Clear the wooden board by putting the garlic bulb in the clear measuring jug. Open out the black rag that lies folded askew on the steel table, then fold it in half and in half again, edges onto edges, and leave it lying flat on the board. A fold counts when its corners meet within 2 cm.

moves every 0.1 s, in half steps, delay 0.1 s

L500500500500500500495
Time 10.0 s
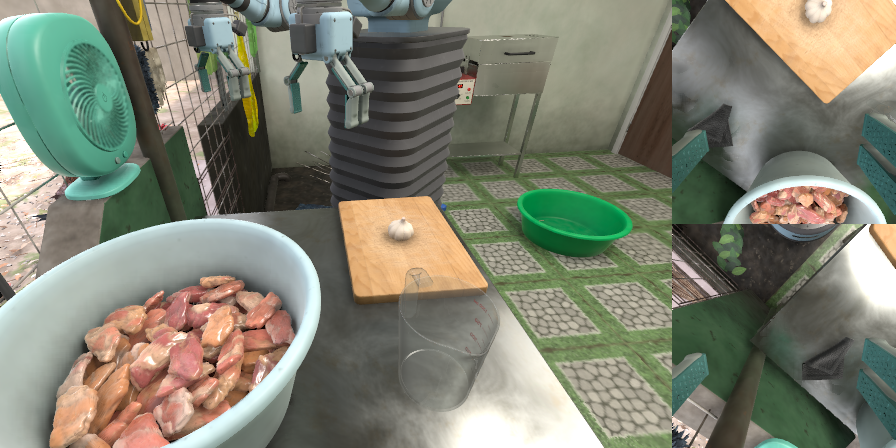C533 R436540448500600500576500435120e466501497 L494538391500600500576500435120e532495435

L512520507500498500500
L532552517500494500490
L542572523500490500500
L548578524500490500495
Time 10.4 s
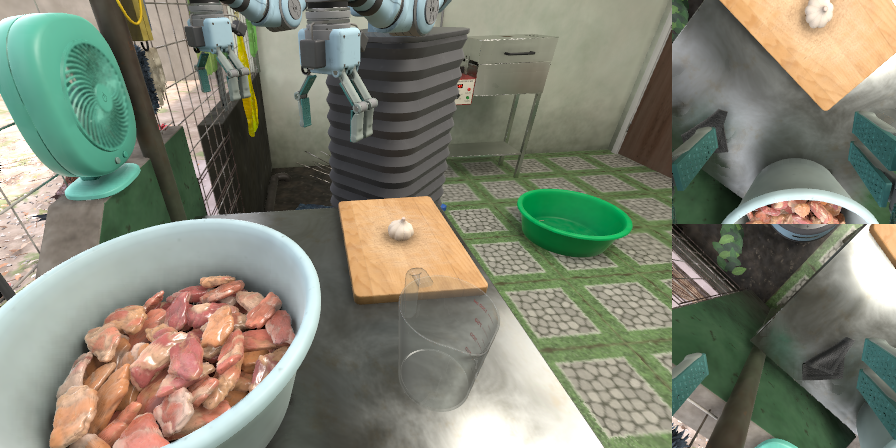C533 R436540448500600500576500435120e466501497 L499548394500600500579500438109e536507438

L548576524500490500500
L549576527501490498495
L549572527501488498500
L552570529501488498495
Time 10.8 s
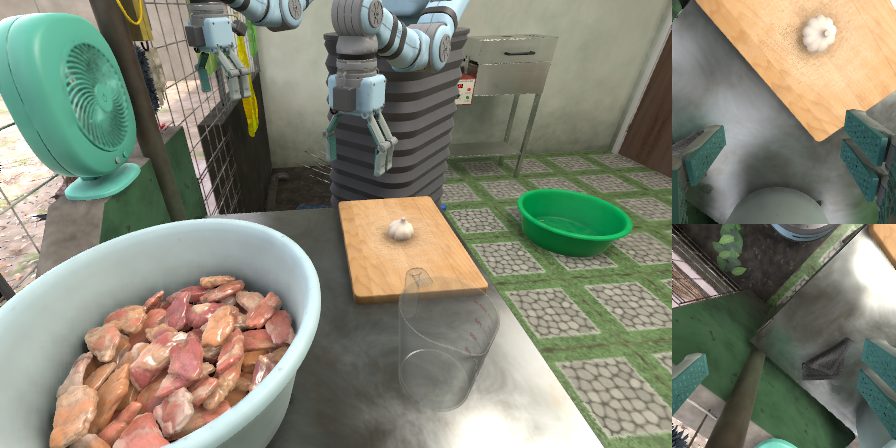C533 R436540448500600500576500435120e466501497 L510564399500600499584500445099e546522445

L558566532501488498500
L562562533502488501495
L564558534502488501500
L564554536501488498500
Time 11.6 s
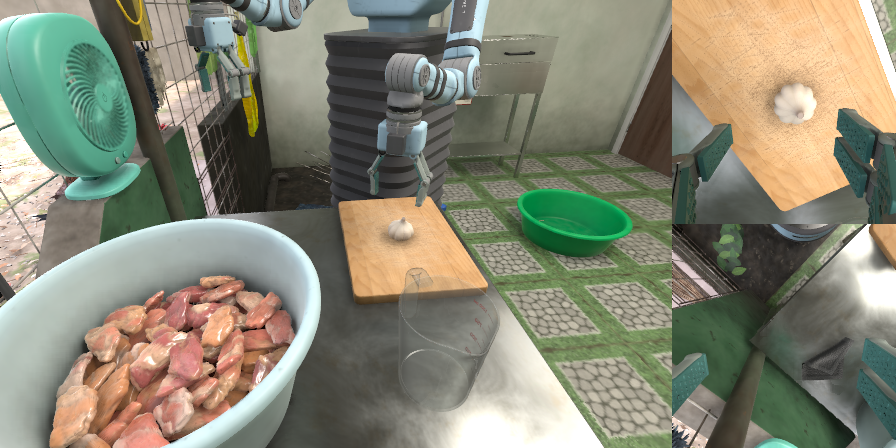C533 R436540448500600500576500435120e466501497 L529583410499600500590500457088e566537456

hold
L500500500
L503506499500500500495
L511532497
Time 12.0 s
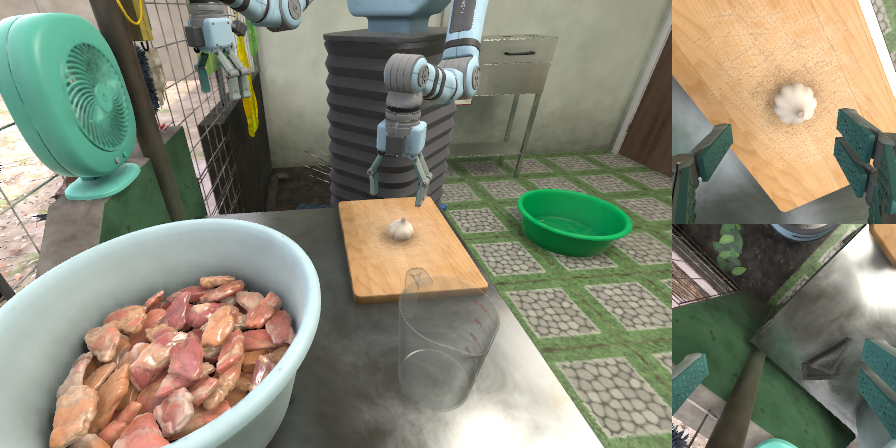C533 R436540448500600500576500435120e466501497 L529584410500600500590500457087e566537456

L516556496500500500491
L514562497
L509558496498500499496
L504550498
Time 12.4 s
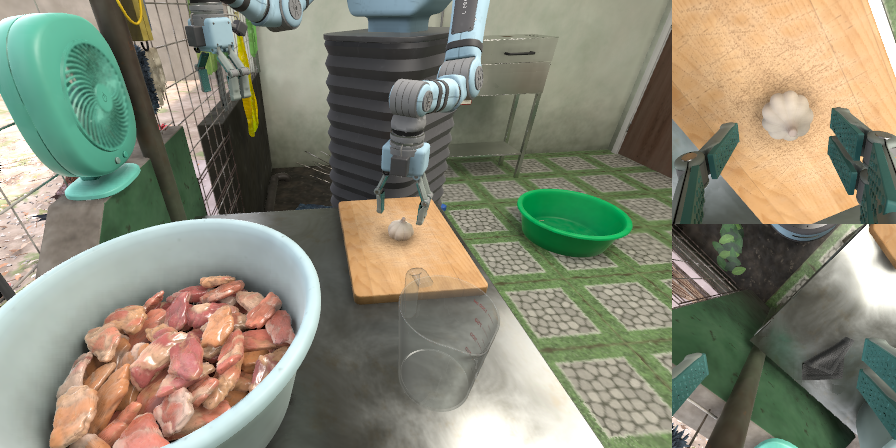C533 R436540448500600500576500435120e466501497 L532596409500600501590500457074e568537457

L500540500
L499522502
L499506502499500502500
L500500500
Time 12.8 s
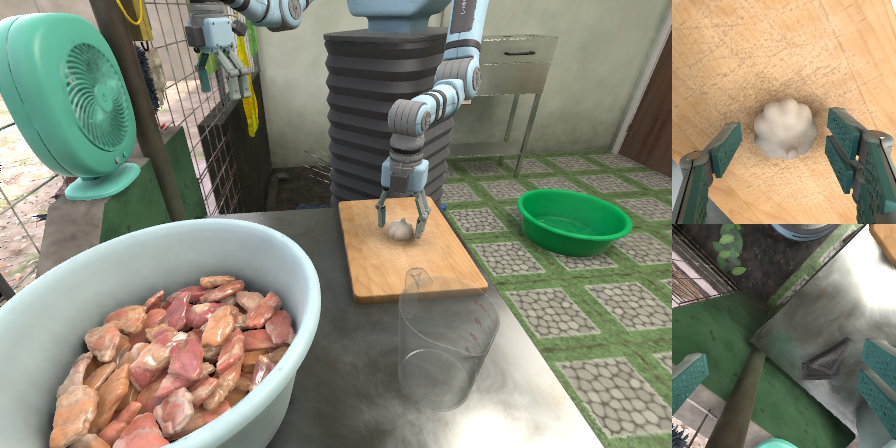C533 R436540448500600500576500435120e466501497 L532602409500600500590500457074e567537457

L500500500499500502486
hold
hold
hold
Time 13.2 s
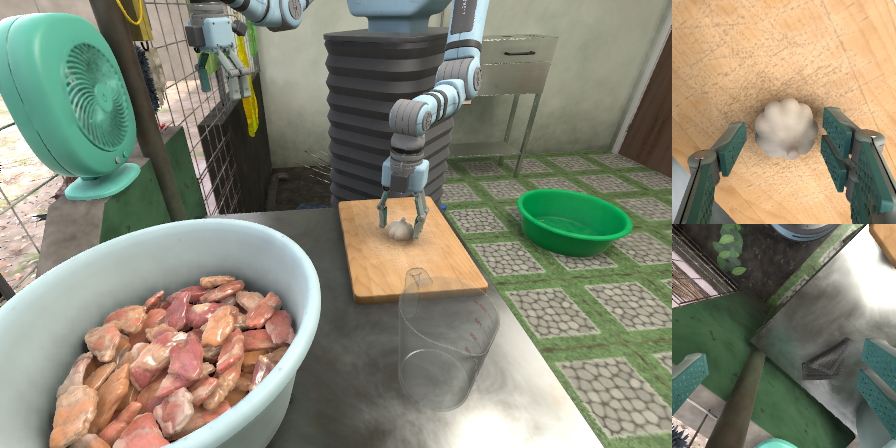C533 R436540448500600500576500435120e466501497 L532602409500600500590500457060e567538457

L500500500500500500487
hold
hold
hold
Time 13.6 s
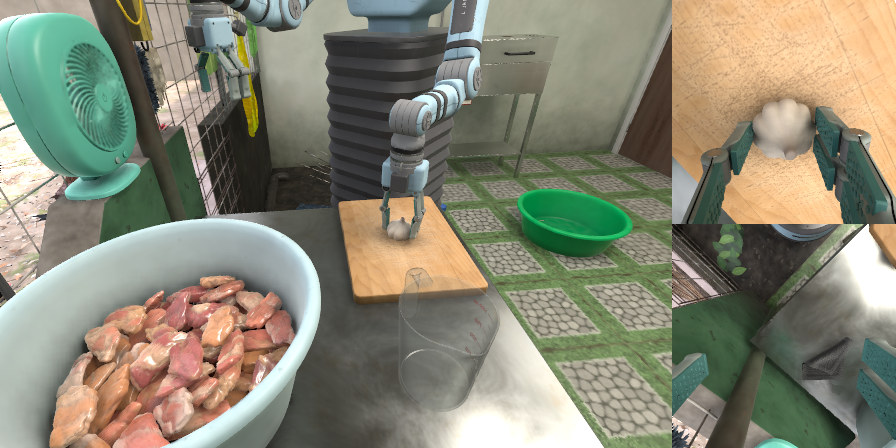C533 R436540448500600500576500435120e466501497 L532602409500600500590500457053e567538457

hold
L502500501500500500490
L501490498498500499500
L499454486490500501500
L500420472481498505500
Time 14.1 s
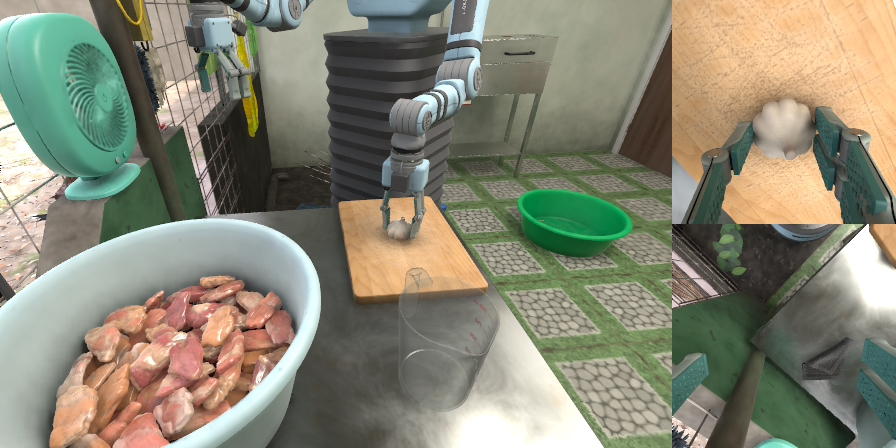C533 R436540448500600500576500435120e466501497 L532600408500600498590500457053e569538458

L502408462477498507500
L501410452477498507500
L500418437477498507500
L501428424474500508500
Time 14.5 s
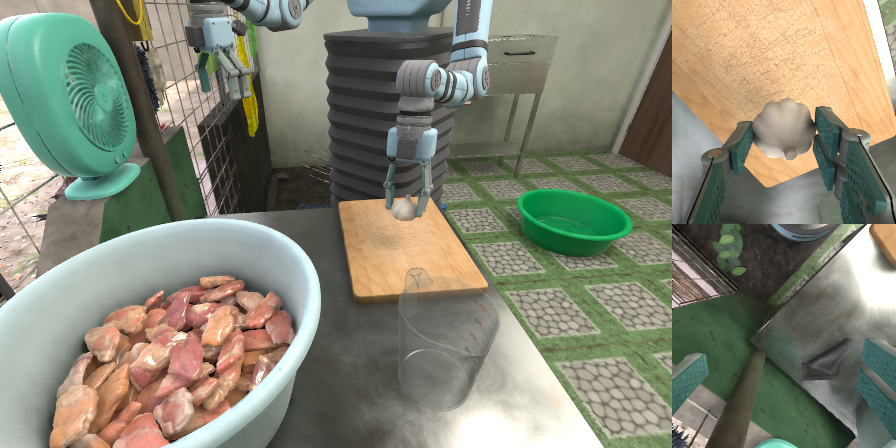C533 R436540448500600500576500435120e466501497 L532581399494598481591497459053e573537455

L501442412472500509500
L503450406472498509500
L504456404472498509500
L504462404470498508500
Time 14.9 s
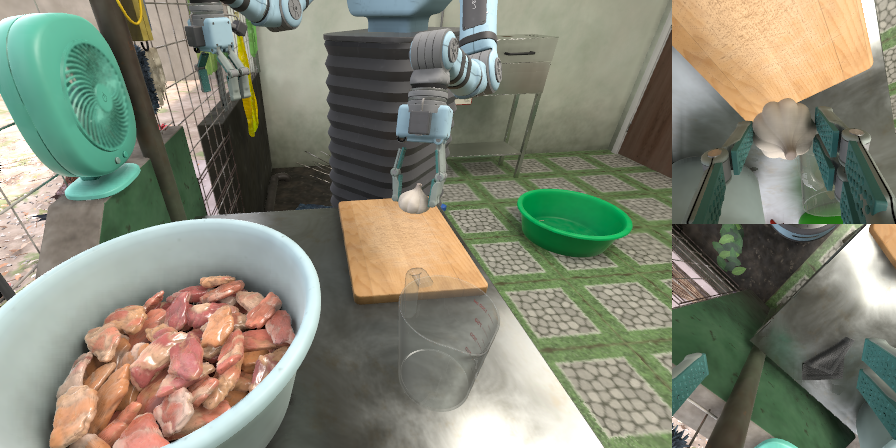C533 R436540448500600500576500435120e466501497 L533569380489592463591495460053e575532446

L504470400470498508500
L503480399472498509500
L503488399473498507500
L503496399473498507500
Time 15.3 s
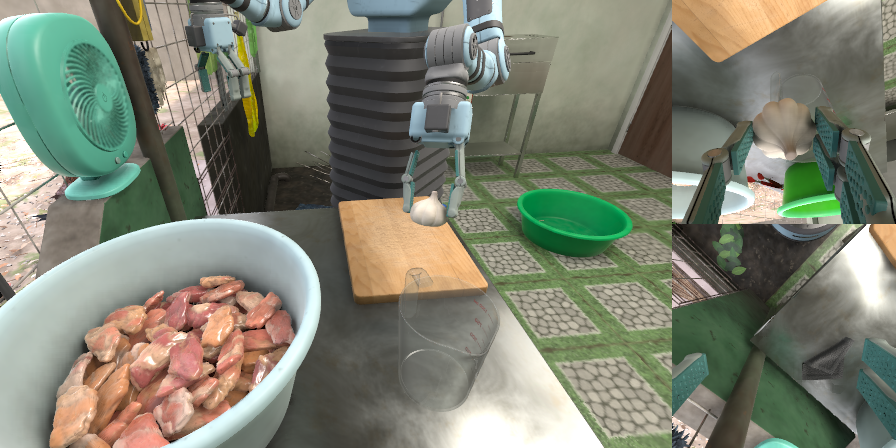C533 R436540448500600500576500435120e466501497 L534563355484581444592492462053e573525439

L504500397474498508500
L505500410477498507500
L503498448484498504500
hold
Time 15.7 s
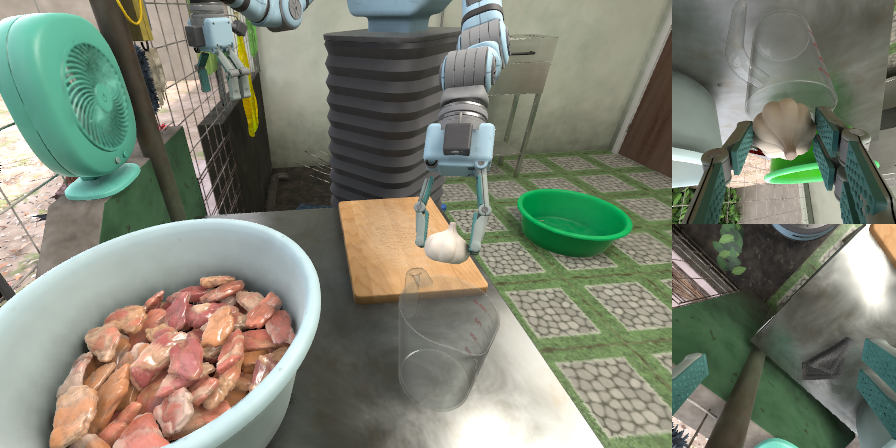C533 R436540448500600500576500435120e466501497 L534564337481572433593491464053e568517431

L500498500
hold
hold
hold
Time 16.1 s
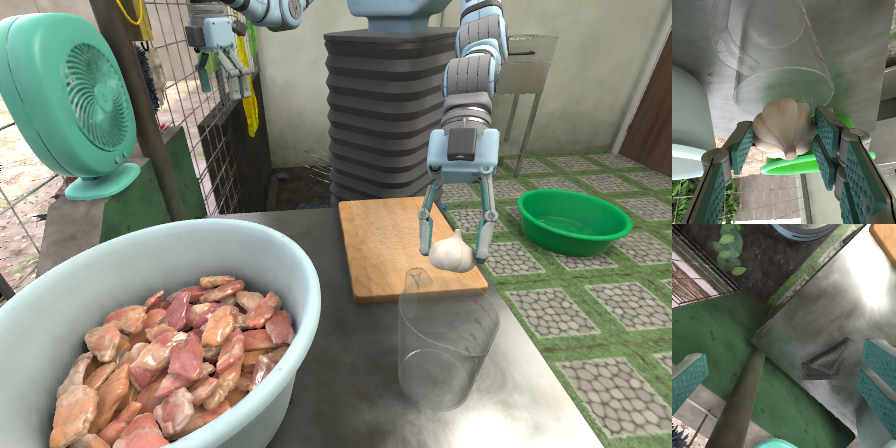C533 R436540448500600500576500435120e466501497 L535564337482571432593490465053e568517432

R500502500
R500506500e500506500 Le503506499
R501510503e500512500 L501498503
R501514503e500516500 L501498503e505518499
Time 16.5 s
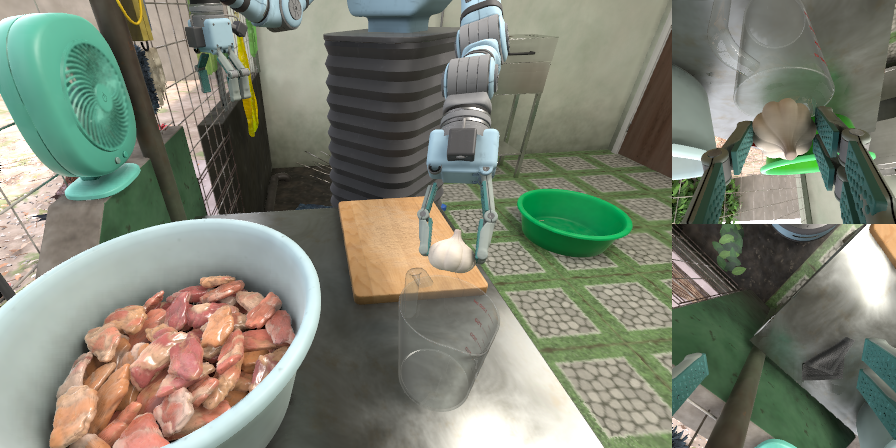C533 R436541448500600500576500435120e466503497 L534564337482571432593490465053e568519432

R500516500e500518500 Le504518498
R500522500e500522500 Le504522498
R500524500e500526500 Le505524496
R500528500e500530500 Le505528496
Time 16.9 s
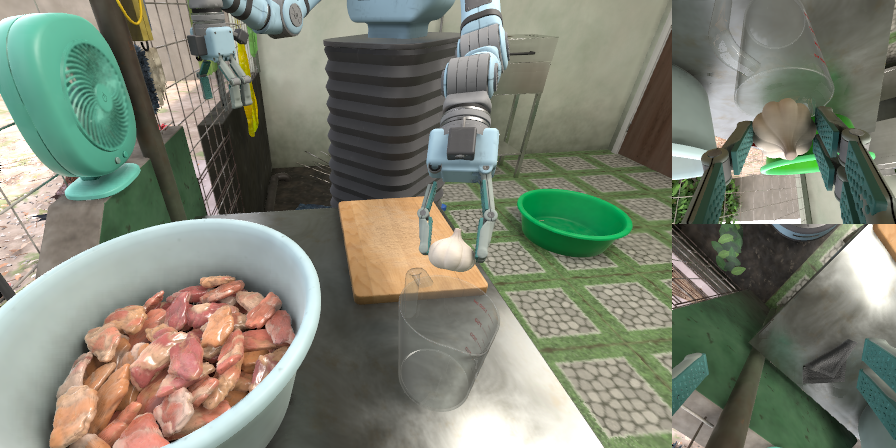C533 R436546448500600500576500435120e466507497 L535564337482571432593490465053e569523431

R500530500e500534500 L500498500e505530496
R500534500e500536500 Le504530493
R500536500e500538500 Le504530493
R499538502e500540500 Le502530492
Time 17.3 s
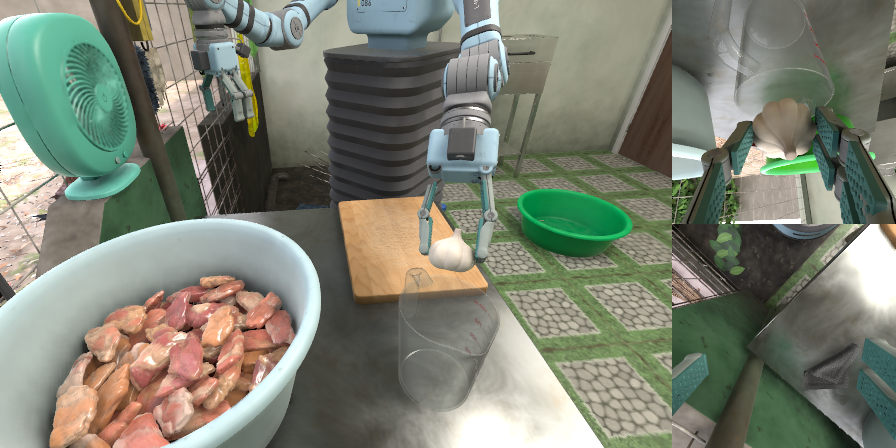C533 R436553448500600500576500435120e466515497 L534564337482571432593490465053e570530431

R499540502e500542500 Le502530492
R500542500e500542500 Le501528491
R502542501e500542500 Le499528490
R502544501e502544501 Le499528490
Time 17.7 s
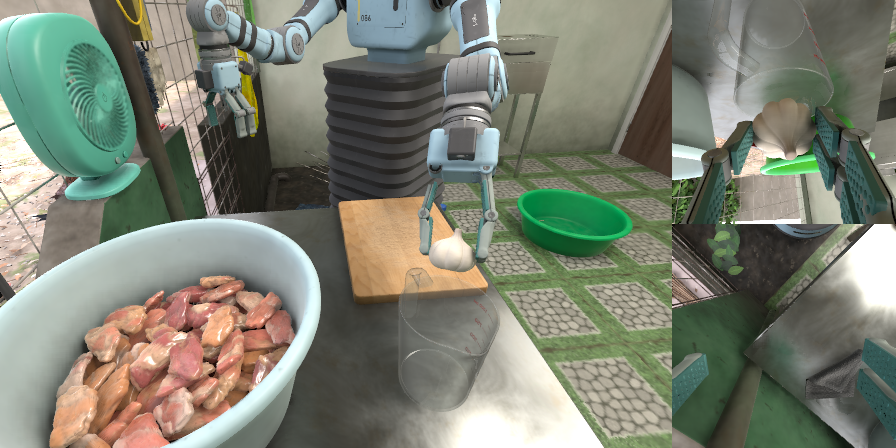C533 R436562448500600500576500435120e466524497 L535564337482571432593490465053e571537429

R500544500e500542500 Le499526490
R500542500e500540500 Le497524489
R499540502e500540500 Le497524489
R499534502e500538500 Le496522491
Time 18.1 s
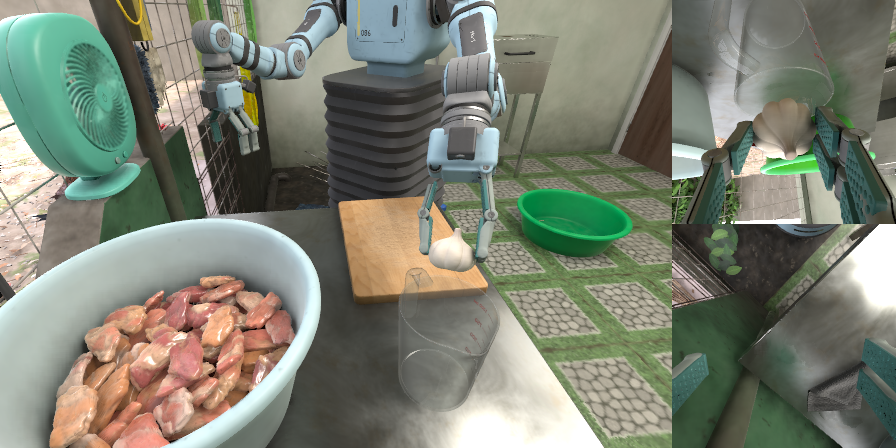C533 R436572448500600500576500435120e466533497 L535564337482571432593490465053e571543427

R500536500e500538500 Le496522491
R500538500e500538500 Le495522490
R500536500e500538500 Le495522490
R500534500e500538500 Le495522490
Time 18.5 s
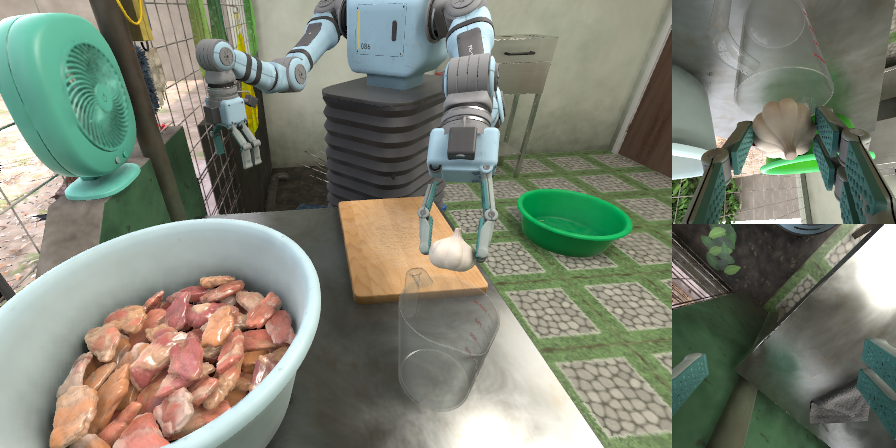C533 R436581448500600500576500435120e466541497 L535564337482571432593490465053e570548425

R500534500e500538500 Le495522490
R500534500e498538499 L500500500e493520489
R500530500e498536499 Le492520490
R501528503e500534500 Le493516491
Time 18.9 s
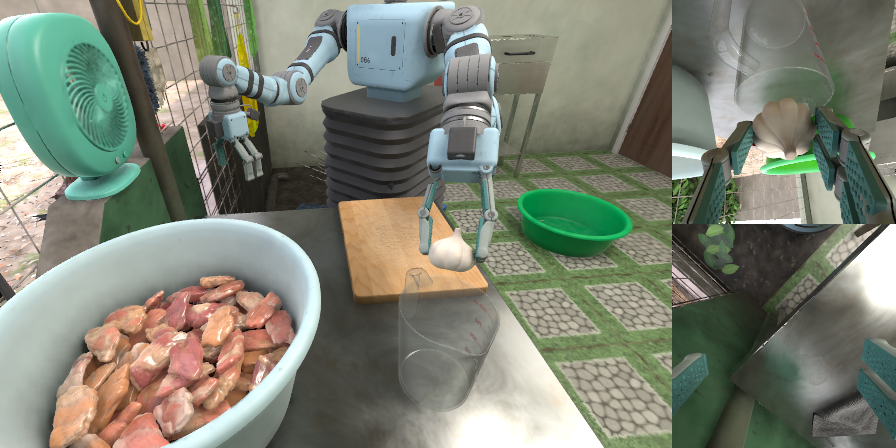C533 R436587448500600500576500435120e466549497 L535564337482571432593491465053e568553423

R501524503e500526500 Le494512494
R500522500e500520500 Le496508495
R500518500e500516500 Le498508496
R500514500e500514500 L500502500e497508498
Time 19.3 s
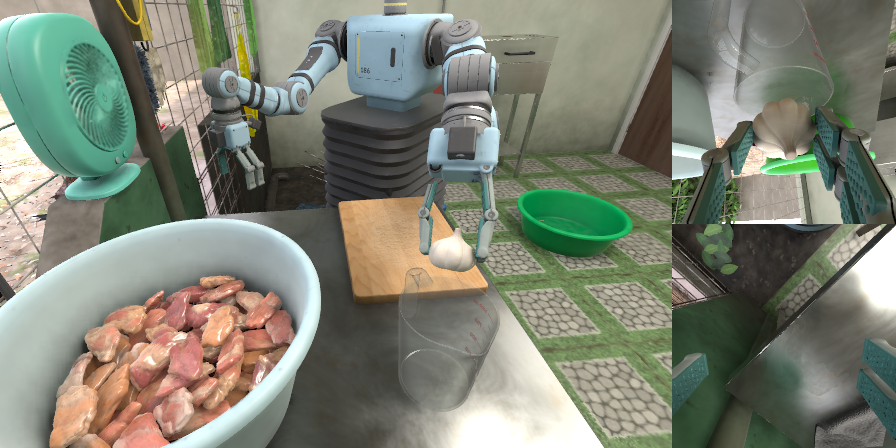C533 R436592448500600500576500435120e466554497 L535564337482571432593490465053e568555422

R500510500
hold
hold
hold
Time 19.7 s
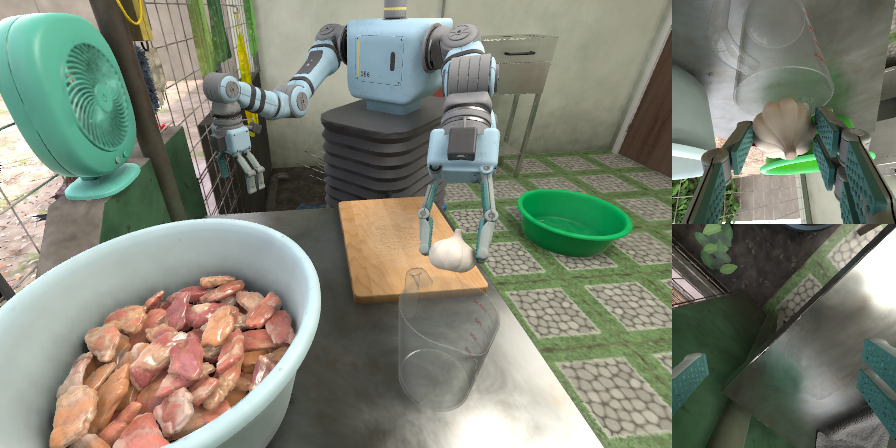C533 R436594448500600500576500435120e466555497 L535564337482571432593490465053e567555422

L496522488502500501500
L492544474
L490550470502500501500
L490550470502500501500
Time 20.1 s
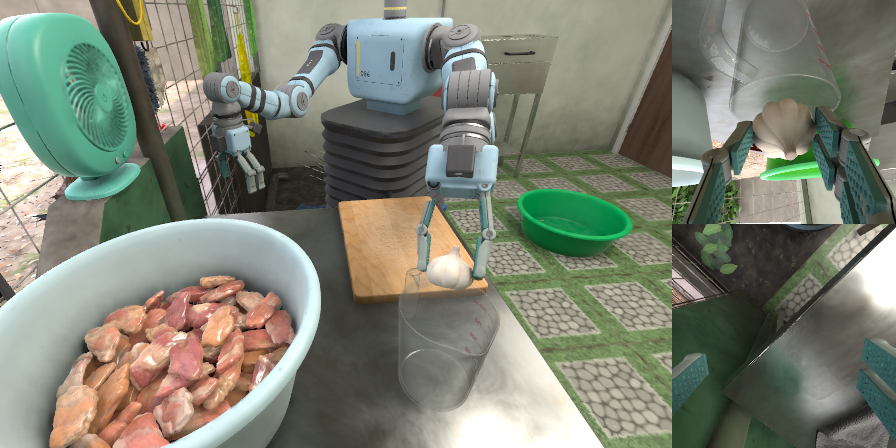C533 R436594448500600500576500435120e466555497 L533572331481572433593492465053e565554422

L493546473501500503500
L496540476
L494536480
L492534481
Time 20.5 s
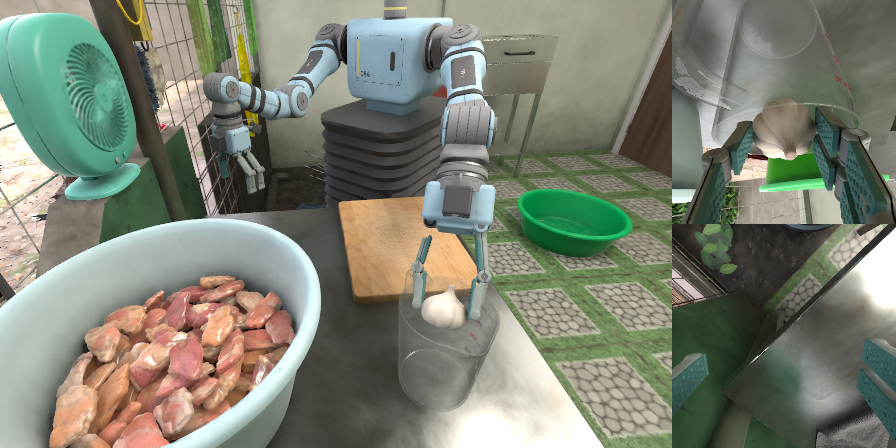C533 R436594448500600500576500435120e466555497 L532580327480572434593493464053e562550421

L494532480
L496528484
L498516492
L499504497500500500510
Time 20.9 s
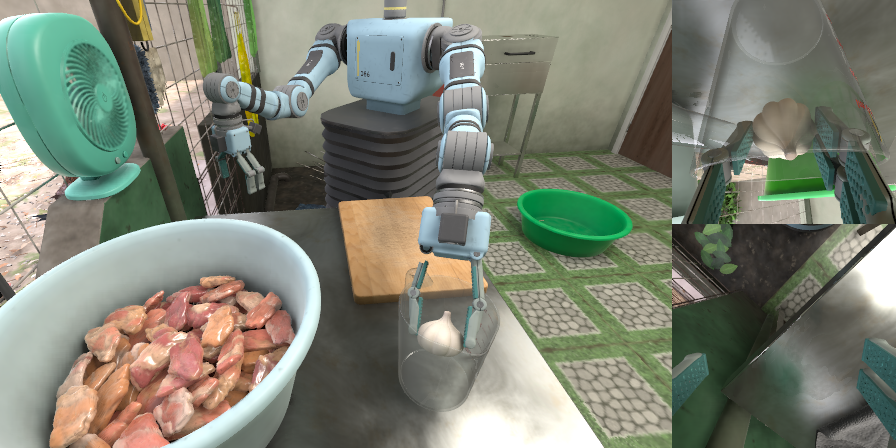C533 R436594448500600500576500435120e466555497 L531586323480572433593493465053e559544419

hold
hold
hold
hold
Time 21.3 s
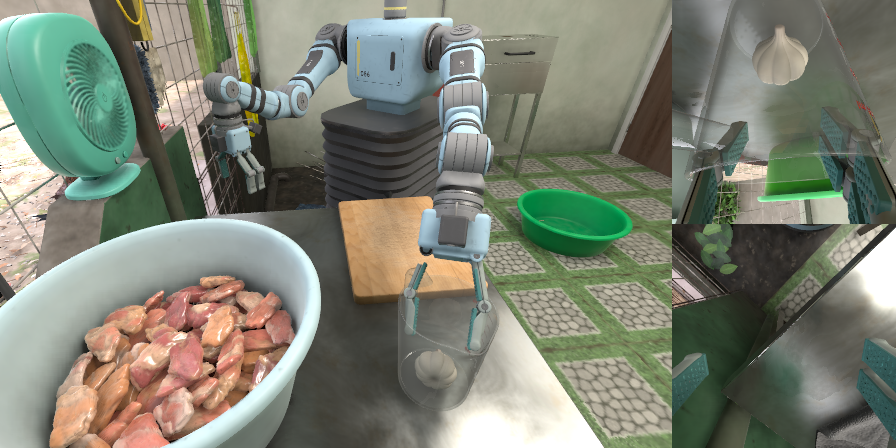C533 R436594448500600500576500435120e466555497 L531586323480572434593493464063e559543419

hold
hold
hold
hold
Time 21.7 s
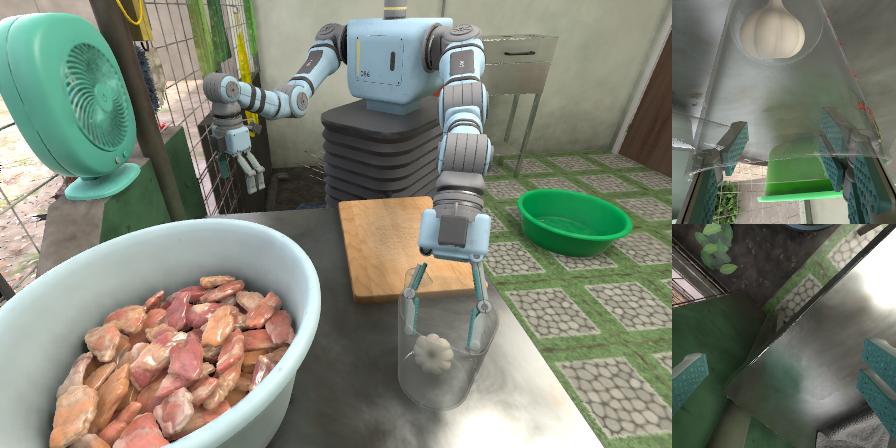C533 R436594448500600500576500435120e466555497 L531586323480572434593493464063e559543419

hold
hold
hold
hold
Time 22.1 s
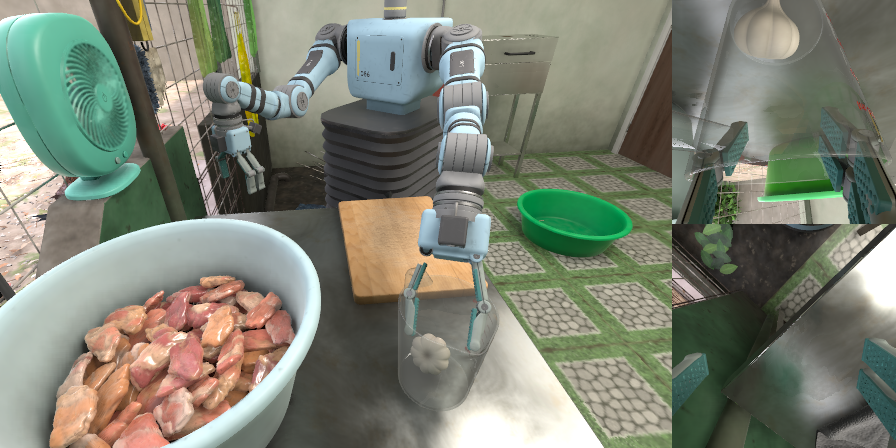C533 R436594448500600500576500435120e466555497 L531586323480572434593493464063e559543419

hold
hold
hold
hold
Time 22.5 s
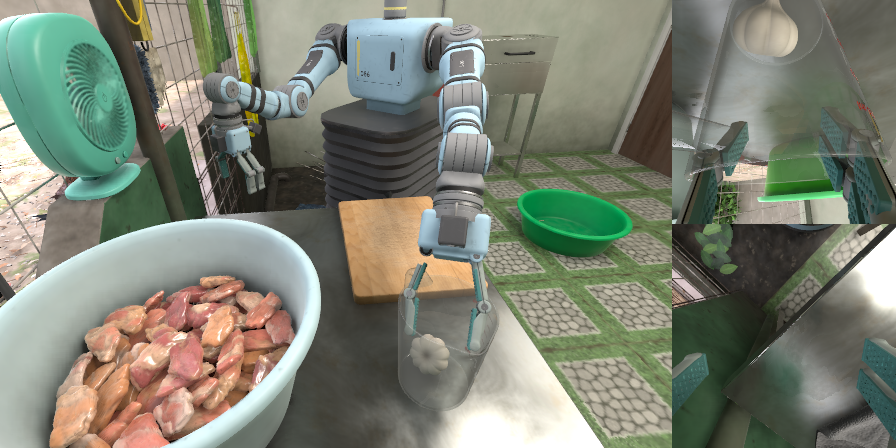C533 R436594448500600500576500435120e466555497 L531586323480572434593493464063e559543419

hold
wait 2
L503474514500500500490
L509446531
L512434542500500500493
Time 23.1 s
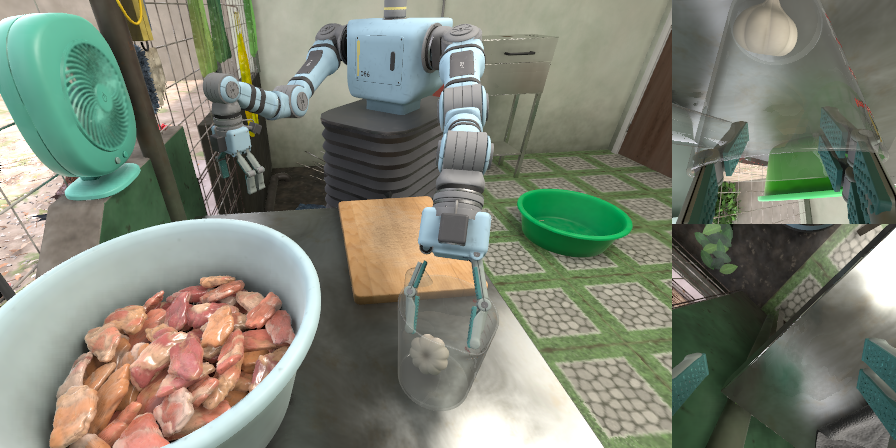C533 R436594448500600500576500435120e466555497 L531581326480572434593493465053e562550421

L511432548500502500494
L496440561498510496500
L481452570494520494495
L465470574493528491500
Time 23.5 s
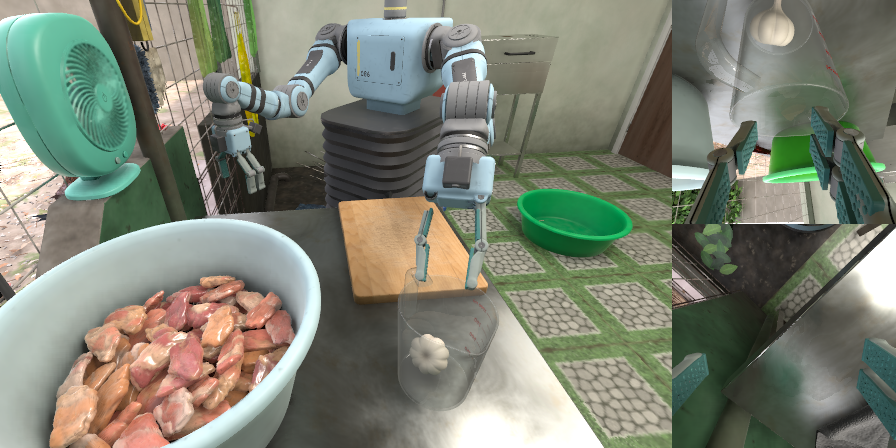C533 R436594448500600500576500435120e466555497 L532569337478571433591490460045e568559423

L453484574493532489496
L448494571491534488500
L443500571490536489496
L438506568490536489500
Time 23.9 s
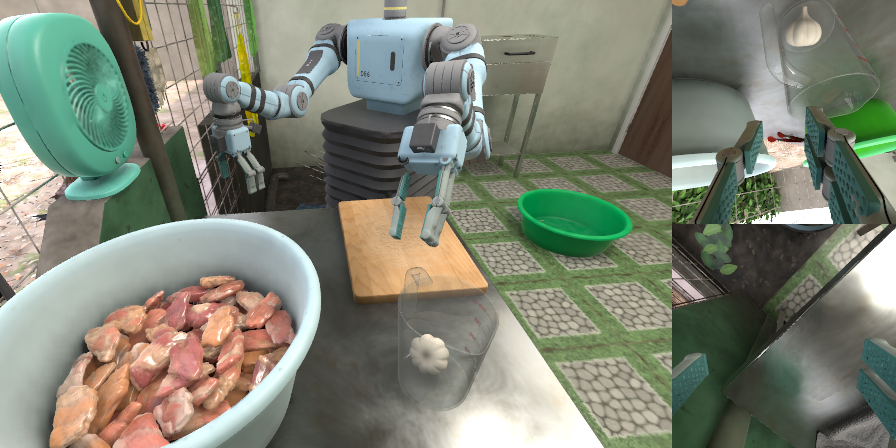C533 R436594448500600500576500435120e466555497 L522565353469568433579479442035e567567428

L436512564492536490496
L433516560492536490500
L433522558491536488497
L429526555491536488500
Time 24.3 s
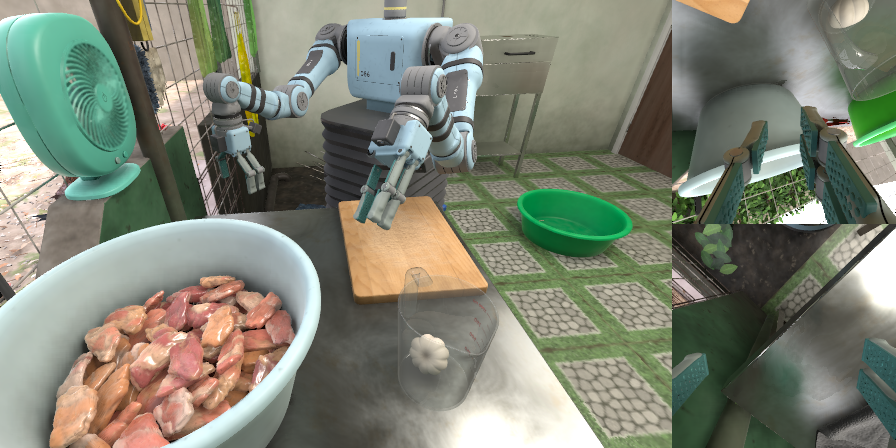C533 R436594448500600500576500435120e466555497 L508568367458566438559468426026e560573435

L426530553490536489496
L427532552489534491500
L427534552490534489496
L423534550490536489500
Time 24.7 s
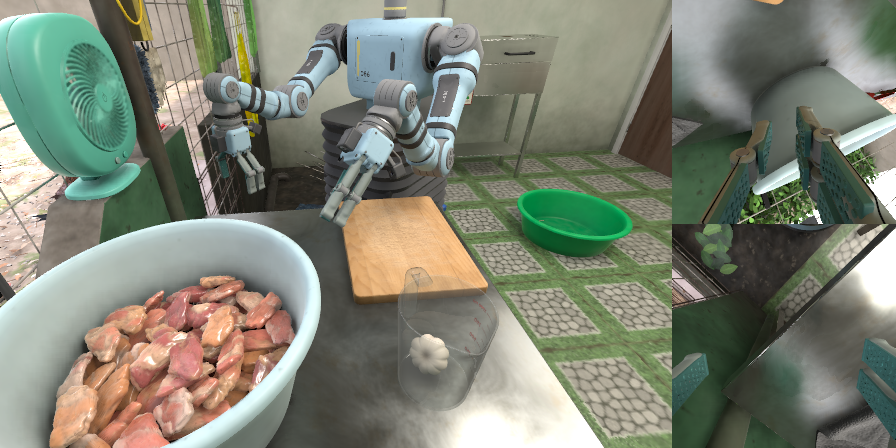C533 R436594448500600500576500435120e466555497 L492575378448565445536458417019e550578445

L422534549490536489496
L418536547490534489500
L415536544489534491497
L410538541489534491500
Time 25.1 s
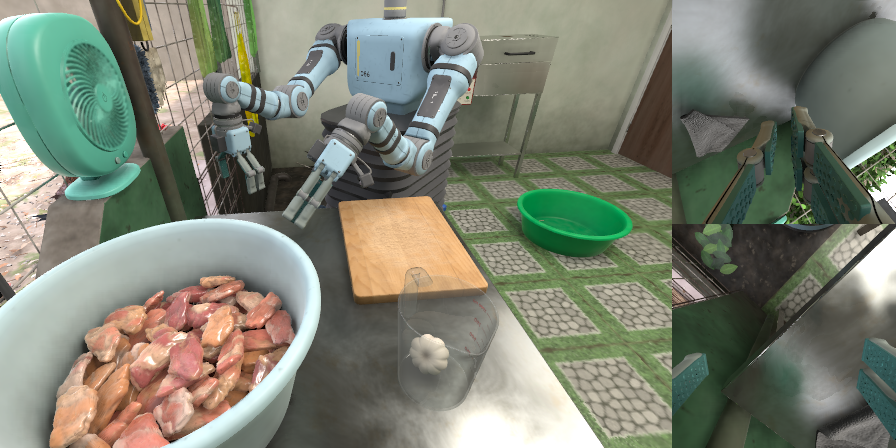C533 R436594448500600500576500435120e466555497 L472584389440566455506448415008e540578453

L406538539489534491500
L407538535489532491500
L406538532489532491491
L404536531491532492500
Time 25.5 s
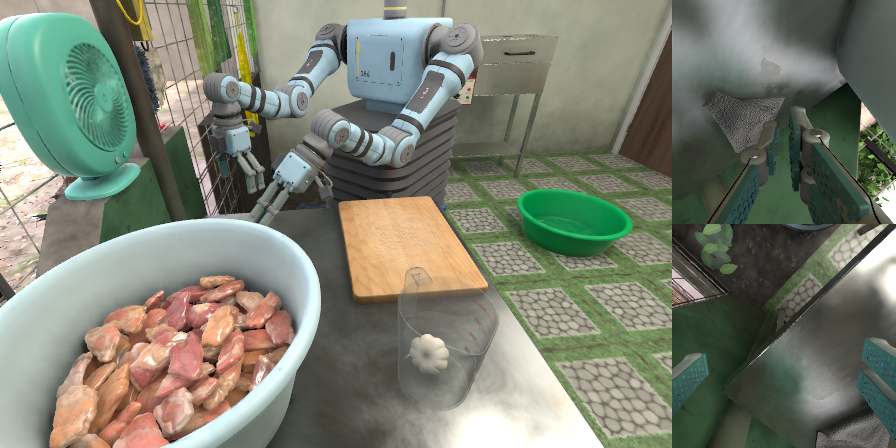C533 R436594448500600500576500435120e466555497 L454592396436568464484442420006e530572457

L411534528491528492500
L447520517494518494500
L483506509
hold
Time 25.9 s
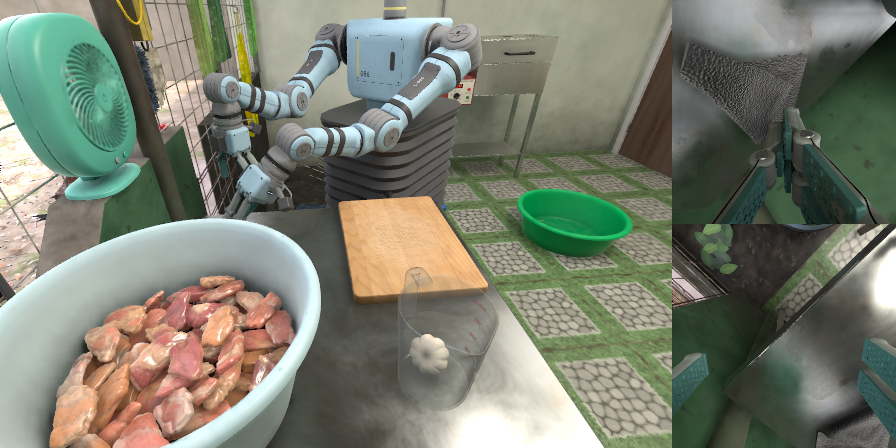C533 R436594448500600500576500435120e466555497 L439598401435570471468440427000e523563455

hold
hold
hold
L492516498
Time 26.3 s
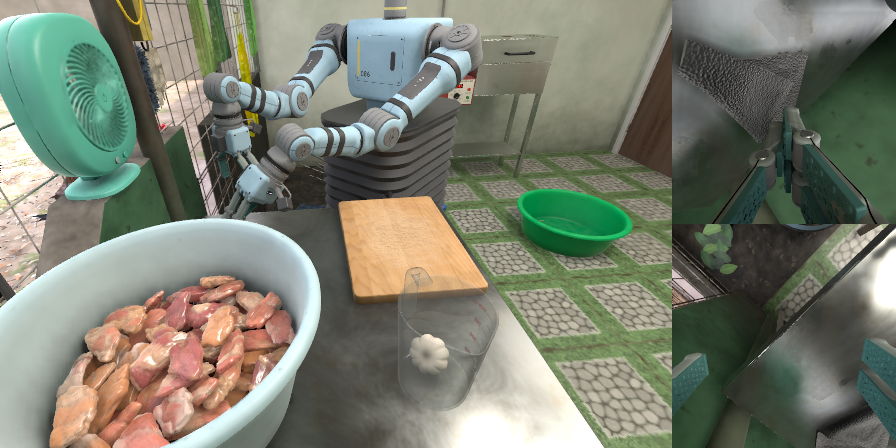C533 R436594448500600500576500435120e466555497 L439598401434570471468440427000e524564455

L486532496
L489534496
L490530497
L492526498
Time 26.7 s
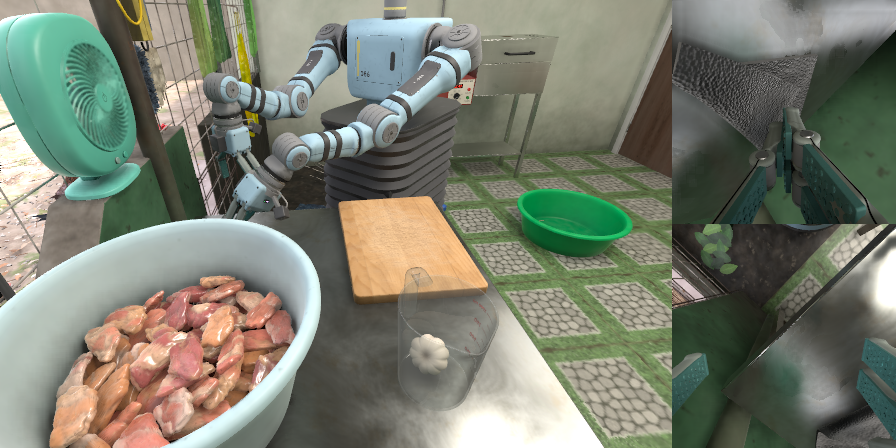C533 R436594448500600500576500435120e466555497 L437604400434570471468440427000e522559452

L496520500502498501500
L508512502510490499500
L519504504519482495500
L529500506524478491500
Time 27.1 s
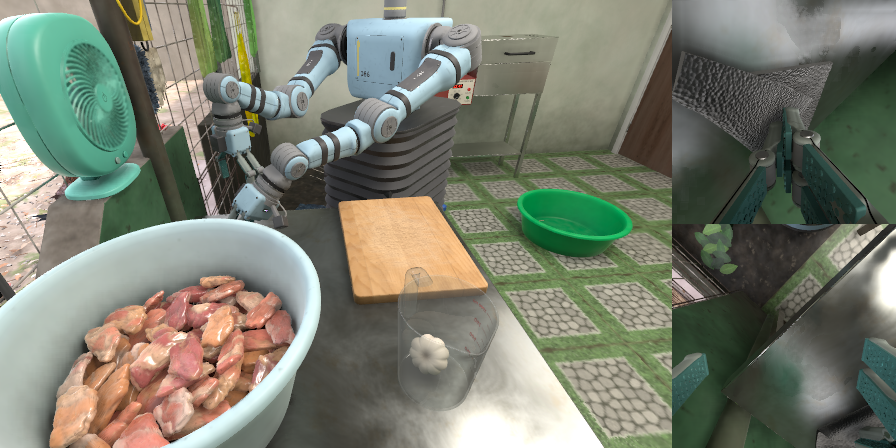C533 R436594448500600500576500435120e466555497 L437608400436572472471444422000e522558452

L534498509525476489500
L539500509526474488500
L540500510525474485500
L542500511525474485500
